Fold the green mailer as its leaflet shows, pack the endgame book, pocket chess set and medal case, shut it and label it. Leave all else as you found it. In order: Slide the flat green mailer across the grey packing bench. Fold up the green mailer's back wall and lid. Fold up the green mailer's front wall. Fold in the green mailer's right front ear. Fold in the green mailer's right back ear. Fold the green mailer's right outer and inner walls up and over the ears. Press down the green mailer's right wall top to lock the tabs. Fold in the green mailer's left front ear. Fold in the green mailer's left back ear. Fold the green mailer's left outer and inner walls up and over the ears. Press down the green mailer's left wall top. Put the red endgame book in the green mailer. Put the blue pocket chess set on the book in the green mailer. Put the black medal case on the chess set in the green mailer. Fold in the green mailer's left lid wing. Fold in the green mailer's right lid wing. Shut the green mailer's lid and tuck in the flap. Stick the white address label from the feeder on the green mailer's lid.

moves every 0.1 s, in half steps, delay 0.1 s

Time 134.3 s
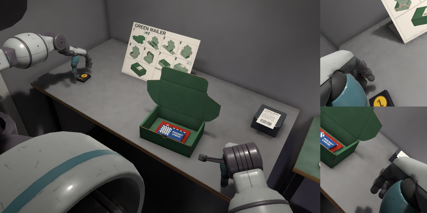C542 R558690380500600500536500593060t521517653i530598654m506598654e558657242 L394711566501600499454499411098t521502653i530383655m506383654e340629441

hold
hold
hold
hold
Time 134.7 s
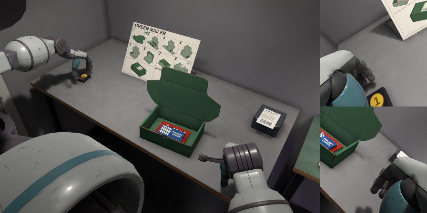C542 R558690380500600500536500593060t521517653i530598654m506598654e558657242 L394713565500600500454500411098t521502653i530383655m506383654e340630441

L500512500t500496500i500503500m500504500
L500520500t500492500i500506500m500507500
L500526500t500489500i500509500m500510500
L501524502t500489500i500510500m500511500
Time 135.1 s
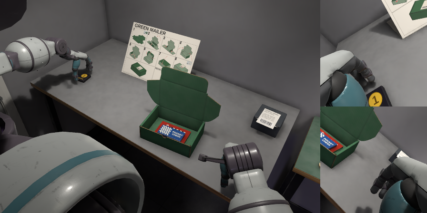C542 R558690380500600500536500593060t521517653i530598654m506598654e558657242 L394715565500600500454500411092t521498653i530386655m506386654e341631441

L500526500t500489500i500511500m500511500
L500524500t500489500i500511500m500511500
L500514500t500497500i500502500m500501500
Lt501488499i500506499m500502499
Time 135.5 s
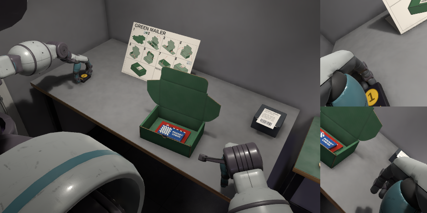C542 R558690380500600500536500593060t521517653i530598654m506598654e558657242 L394720566500600500454500411067t521486653i530399655m506399654e344633441

Lt502475497i500513499m500506499
Lt502469495i500519497m500510498
hold
Lt502468494i499522497m500513498
Li499521497
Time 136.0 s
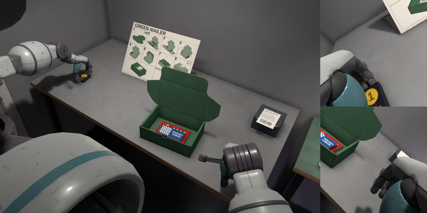C542 R558690380500600500536500593060t521517653i530598654m506598654e558657242 L394720566500600500454500411064t522484653i530400654m506399654e344633441

Lt502469494i499520497
Lt502470495m500511498
Lt502472496i500518498
Lt501474496i500517498
Lt501475497i500516499m501510499
L501504497t501476497i500515499m501509499
L503486495t501477497
L505462488i500515498
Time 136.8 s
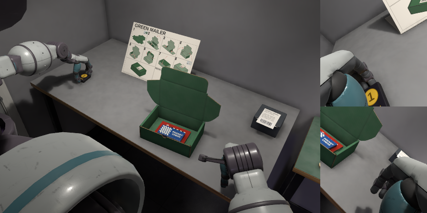C542 R558690380500600500536500593060t521517653i530598654m506598654e558657242 L394720565500600500454500411064t521484653i530400655m506399654e344633441

L510428472e436458489
L517410448e419446482
L534416428e421448477
L553432416
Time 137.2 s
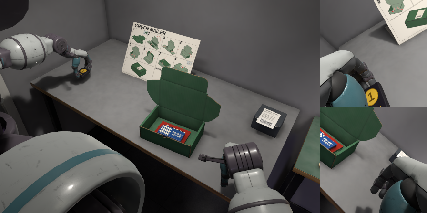C542 R558690380500600500536500593060t521517653i530598654m506598654e558657243 L397705558500600501454500411064t521484653i530400655m506400654e332626439

L568460404
L579478401
L585488399
L584490397498502501500
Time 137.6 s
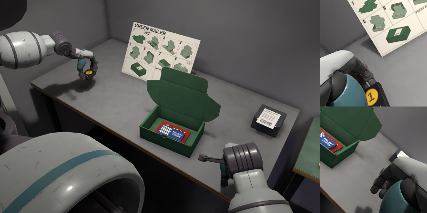C542 R558690380500600500536500593060t521517653i530598654m506598654e558657242 L412697538500600501454501411064t521484653i530400655m506400654e321620434

L584492397
L584492397e504508499
L586494396
L585490399
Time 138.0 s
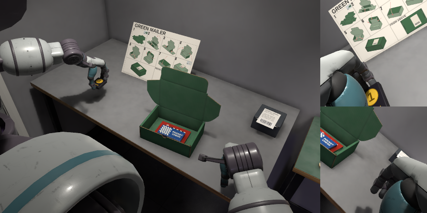C542 R558690380500600500536500593060t521517653i530598654m506598654e558657243 L429695516500600501454501411064t521484653i530400655m506400654e320621432

L585494399
L584492401498502501500
L586494403
L589496406e550544511
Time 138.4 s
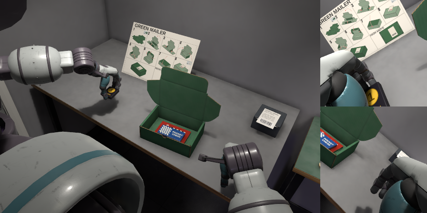C542 R558690380500600500536500593060t521517653i530598654m506598654e558657243 L447694495500600501453501412064t521484653i530400655m506400654e324627433

L593496411e561546514
L596496419
L600496426
L602500431498502501500
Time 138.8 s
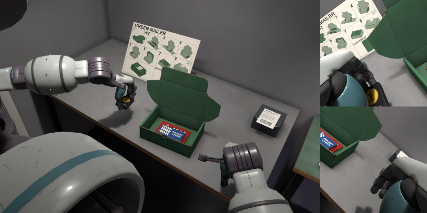C542 R558690380500600500536500593060t521517653i530598654m506598654e558657243 L467693477500600501453501412064t521484653i530400655m506400654e337637435

L606500436e600552510
L607502440e606546508
L608500444e611542504
L609500446e611538498
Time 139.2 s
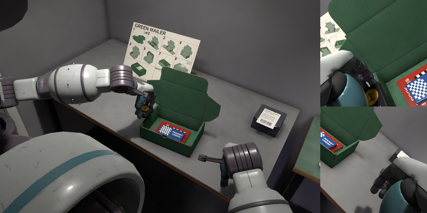C542 R558690380500600500536500593060t521517653i530598654m506598654e558658243 L490693463500600500452500412064t521484653i530400655m506400654e358649437

L602506452e605532493
L593512462e594528491
L578518475e579522489
L562524484e560518489
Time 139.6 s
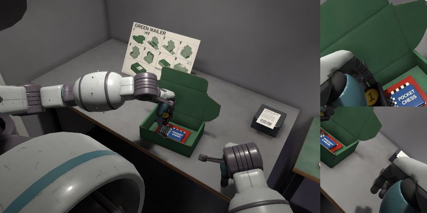C542 R558690380500600500536500593060t521517653i530598654m506598654e558657243 L511694454499600500452500412064t521484653i530400655m506400654e380656435

L535514493e532508494
hold
L500500500499500498500
hold
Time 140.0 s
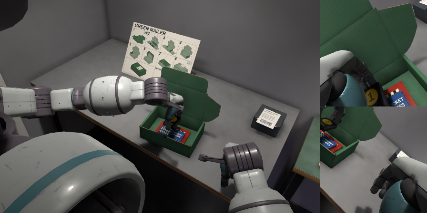C542 R558690380500600500536500593060t521517653i530598654m506598654e558657243 L517697452500600500452500412064t521484653i530400655m506400654e389658434

L498504501
L499522503
L499544503
L498556501
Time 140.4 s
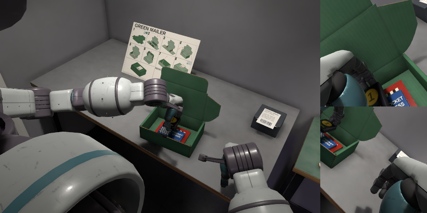C542 R558690380500600500536500593060t521517653i530598654m506598654e558657242 L517700453500600500452500412064t521484653i530400655m506400654e388659434

L498552501
L498538501
L500526500
L500518500e497502499
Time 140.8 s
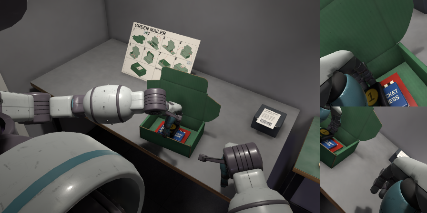C542 R558690380500600500536500593060t521517653i530598654m506598654e558657242 L517710453500600500452500412064t521484653i530400655m506400654e387662430

L499518498e498500501
hold
hold
hold
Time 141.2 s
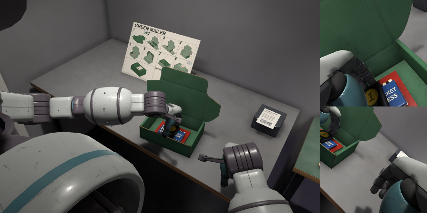C542 R558690380500600500536500593060t521517653i530598654m506598654e558657243 L517712453500600500452500412064t521485653i530400655m506400654e387662430

hold
Lt502482498i500511499m500507499
Lt501494500i500504500m500502500
L500502500t500501500i500499500m500499500
hold
L500500500i500499500m500499500
Lt500501500i500499500m500499500
Lt500503500i500497500m500497500
Lt500507500i500493500m500493500
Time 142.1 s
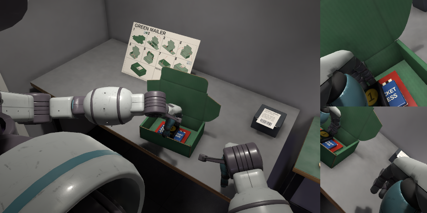C542 R558690380500600500536500593060t521517653i530598654m506598654e558657242 L517712453500600500452500412069t521487653i530398655m506398654e387663430

Lt500508500i500492500m500492500
Lt500505500i500495500m500495500
hold
R493500511504498501500t500498500i500503500m500502500 L500494500t500496500i500503500m500503500
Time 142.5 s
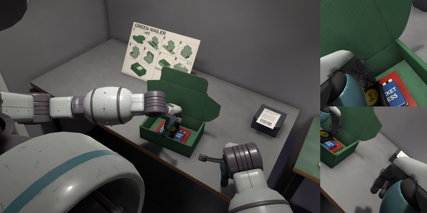C542 R558690380500600500536500593060t521517653i530598654m506598654e558657242 L517712453500600500452500412084t521494653i530390655m506390654e387663430

R474498544518496503500t500494500i500506500m500506500 L500480500t500494500i500505500m500505500
R457496575529492505500t500491500i500509500m500509500 L498462501
R447494589536490507500t500490500i500509500m500510500 L490444501t500496500m500501500
R445492591538490507500 L484428503t500501500m499500500
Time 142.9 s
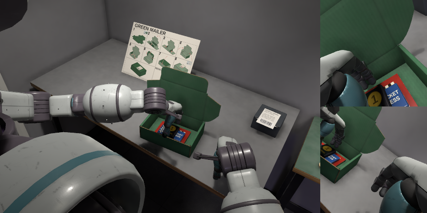C542 R551689391497599514533488594074t521511653i530605654m505605654e555663246 L517706453500600500452500412074t521489653i530395655m506395654e387662431

R447494591538490507500 L482420502t500499500i500501500m500501500e491472524
R447496591538490507500 L469422508497500497500t500492500i499506500m500504500e473468526
R447498591538492507500 L431440533492500488500t500500499i499500500m501500500e413470516
R445498591538492507500 L396456557486500477500t500501500i500499500m500501500e358468504
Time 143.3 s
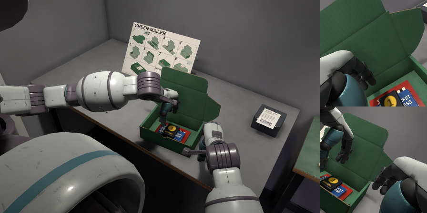C542 R540687411490591539527465590083t521506653i530610654m505610654e546674254 L511690454503600499452500412068t522485653i530398655m506397655e383656436

R444496594537490505500 L378466565484500471500m500499500e332458495
R444496594537490505500 L376466565484500469500e330446488
R448496592538492507500 L380466564481500468500e336434480
R452502591538492507500 L396468567482500470500e360428478
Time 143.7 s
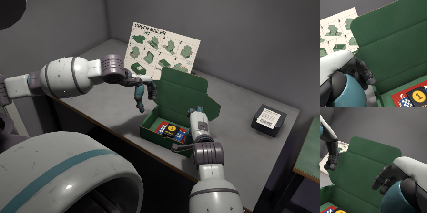C542 R528686432483578560523444579083t521506653i530610654m505610654e537682265 L487683467522597488452500412072t521488653i530396655m506396654e352648435

R456508590536492507500 L430476583482502478500
R466520584530492507500 L472486602485502486500
R487546571518496505500 L519498611486502494500
R507558554511498501500 L551506612488504502500
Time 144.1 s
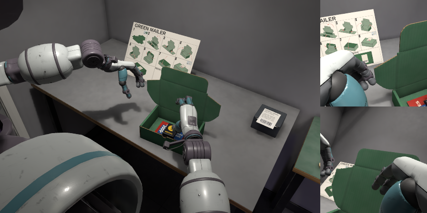C542 R520688451476562575522428566084t521506653i530610654m505610654e533685278 L475678485534591477451496413072t521489653i530396655m506396654e334636434

R515560535 L565508611491504505500
R516548522 L566508601490504503500
R508538512 L565512571489504497500
R504526505 L565520538487504492500
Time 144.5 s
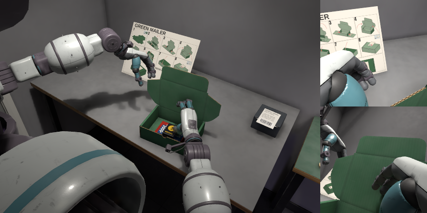C542 R522699458475559577521426564082t521507653i530610654m506610654e537683286 L489680506531589467447487416072t521488653i530396655m506396654e355639442

L564528502483504487500
R501514502t498494500 L555528482483504487500
Rt499490500 L534518483491502490500
Rt500488500 Lt505498500
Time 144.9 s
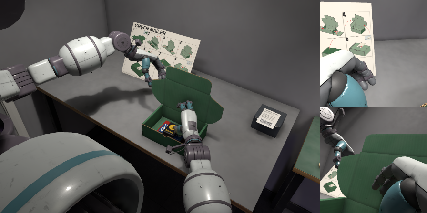C542 R522700459476559577521426564075t521515653i530610654m506610654e538682287 L501683506537581455442481420074t517490653i530396655m506396654e371643443

Rt500485500 L506506494t506498500
Rt500484499 Lt507497501
Rt500482499
Rt500481499 Lt508496501
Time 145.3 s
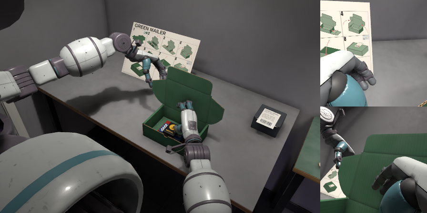C542 R522700459476559577521426564075t521514653i530610654m506610654e538682288 L501684506537581454442482421074t518490653i530396655m506396654e372644443

Rt500480499 Lt509496501
Rt500479498 L504504499t509495500
Rt499478498m501501501 L492502509503502501500t509496500
Rt499478497 L481500521505506503500t509497500
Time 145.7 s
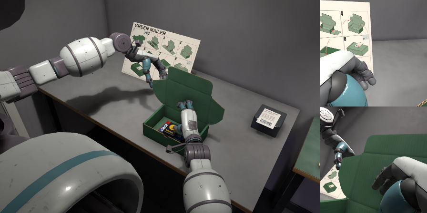C542 R522700459476559577521426564078t522511653i530610654m506610654e538682288 L501684506537581454442482421071t520487653i530396655m506396654e372644443

Rt498477497 L483498533506508504500
Rt498477497 L495498535503506503500t498501500
Rt497477497 L517500526t495502500e530486514
Rt497477497m499500499 L533502510t494502500
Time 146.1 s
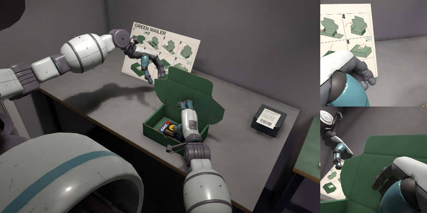C542 R523699459476559577521426564081t523509653i530610654m507610655e538682288 L498684512533583454438482424070t526486653i530396655m506396654e374642445

L539500492
Rt497478496 L537500478t498501500
Rt496479496 L531502471497502499500
L522504472494502496500
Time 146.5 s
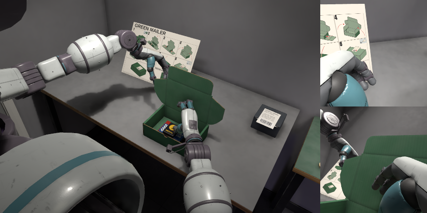C542 R523699459475559577522426564081t523508653i530610654m506610654e538682288 L506684509533583454438482424071t522488653i530396655m506396654e379642445

Rt496481496 L512504484
Rt497482496
Rt497484496
Lt500501500
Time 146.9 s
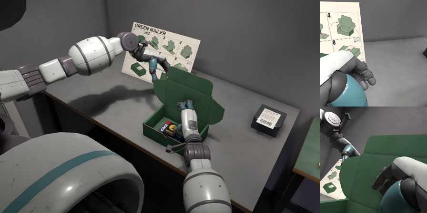C542 R522700459475559577522426564081t522508652i530610654m506610654e538682288 L508684506534581452437482425071t521487653i530396655m506396654e380643445

L499500498t500499500i500502500m500502500
Rt497486498 L494500487498500494500t500495500i500505500m500505500
Rt496484498 L486498477498500488500
Rt496486498 L476498466500494481500t501496500i500505500m500505500
Rt496484498m500500501 L471496457500488473500t500496500i500505500m500505500
